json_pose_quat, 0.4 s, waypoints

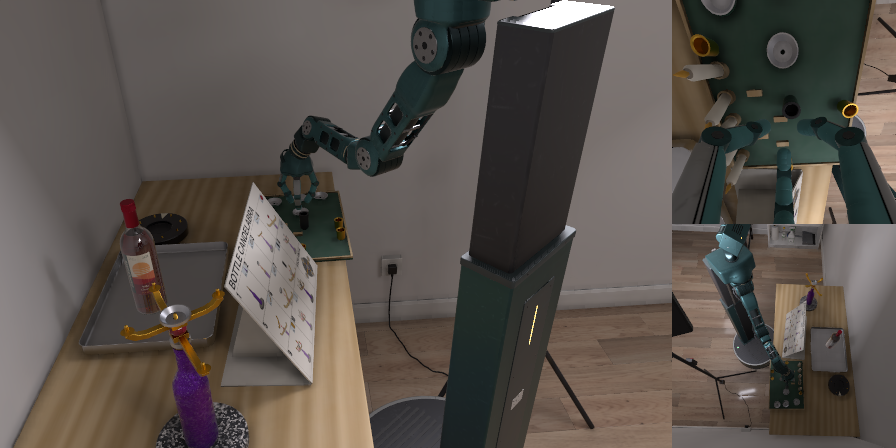R 590 -57 111, -1 1 -100, -96 -29 0, 37, tips 0 -27 153, 23 13 152, -23 13 152. Base. Camera -511 856 901, 61 -59 -52, -70 -71 -2
{"arm": {"position": [0.590, -0.057, 0.111], "rotation": [0.003, -0.803, 0.595, 0.007], "gripper": 0.037, "thumb": [0.000, -0.027, 0.153], "index": [0.023, 0.013, 0.152], "middle": [-0.023, 0.013, 0.152]}, "base": [0.000, 0.000, 0.000]}

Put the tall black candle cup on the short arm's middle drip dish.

{"arm": {"position": [0.595, -0.073, 0.090], "rotation": [0.001, -0.795, 0.607, 0.002], "gripper": 0.036}}
